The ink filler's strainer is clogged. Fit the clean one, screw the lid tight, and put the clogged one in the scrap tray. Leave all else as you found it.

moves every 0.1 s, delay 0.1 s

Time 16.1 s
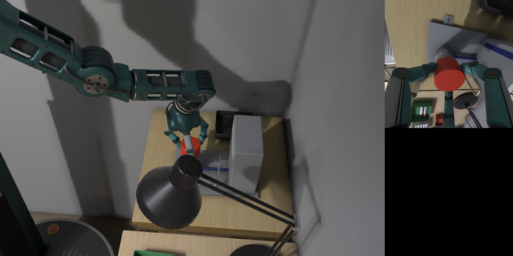C547 R505727447520598496595480477051t500465652i529517651m471517652e450644430

R500497499499451499500
R501497499499451499500
R501497500500452499500
R501497500500452499500
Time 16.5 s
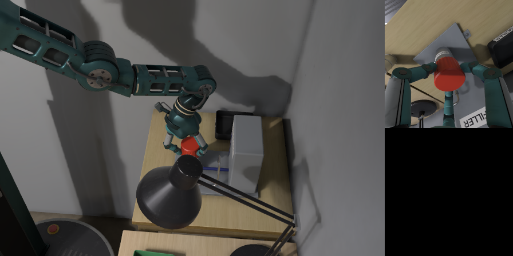C547 R505727447518598508590480540051t500466652i529517652m471517652e451643431

R501497500500451499500
R501497500500452499500
R501497500501452499500
R501497501501451500500
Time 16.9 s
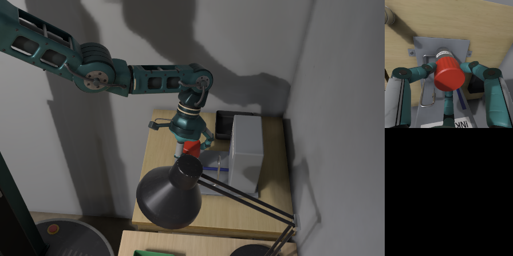C547 R505727447506598519532480593051t500465652i529517652m471517652e447647432

R501497501500451499500
R501497501501452499500
R501497501501452500500
R500497501501452500500
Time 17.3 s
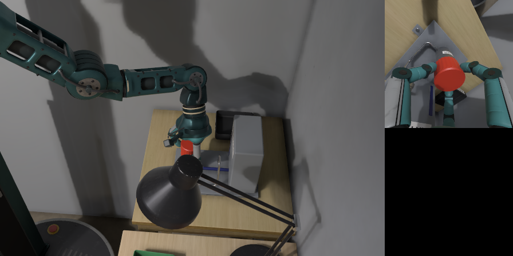C547 R505727447493598519469480593051t500465652i529517652m471517652e443650431

R500497501501452500500
R500497501501452500500
R499497501501452500500
R499497501501453500500
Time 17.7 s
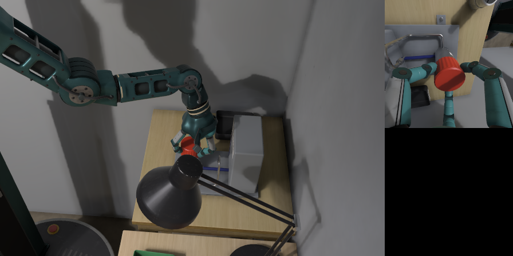C547 R505727447481598508411479540051t500465652i529517652m471517652e438655429

R500497501500461500500
R499497501500473500500
R499497500501485501500
R500497500i461479475m539478475
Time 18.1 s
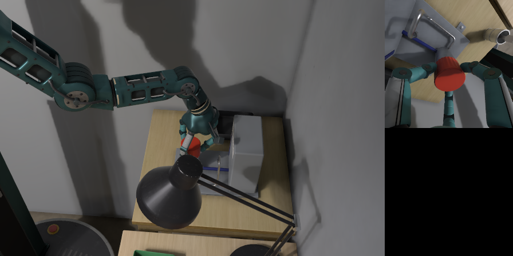C547 R505727447480598498402480494051t500465652i529517652m471517652e437656428

Ri461479476m540478475
Ri461479476m540478475
Rt500526490i469483484m532483484
R499498500t500509497i489494496m512494496
R499499500500501500500t500499500i501500500m499500500
Rt500499500
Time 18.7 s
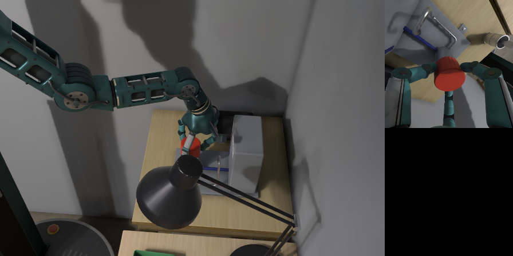C547 R505727447480598498403480489053t500465652i530517652m470517652e437656428

R499500500500503501500t500499500i501500500m499501500
R499500500500512501500t500499500i501501500m499501500
R499500499500522500500t500496500i504502500m495503500
R499500499499534500500t500495500i505503500
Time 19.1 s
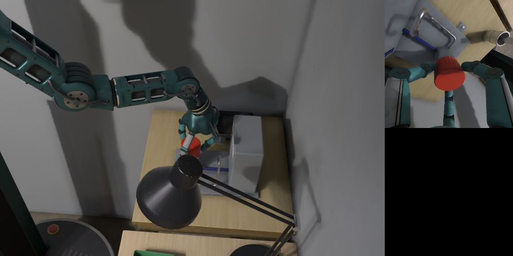C547 R505727447479598501402479502058t500462652i532519652m468518652e437655428

R499500499499544501500
R500500500500548500500t500499500i502501500
R499501499500549500500
R500500499500549500500
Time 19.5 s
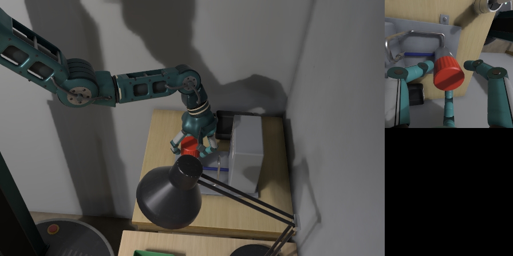C547 R505727447483598511419479554067t500458652i536521652m464521652e439654430

R500500500500549500500
R499500500500549500500
R499499500500549500500
R499499500500548500500
